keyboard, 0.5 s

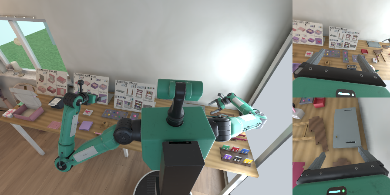R 618 1022 1018, -68 73 9, 12 -1 99, 110. L -331 608 734, 27 53 80, 95 0 -33, 110. Base. Camera 1096, -1 65 76, 100 2 0

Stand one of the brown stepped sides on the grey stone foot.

R> d57 f1 s14 k1 e4 l3
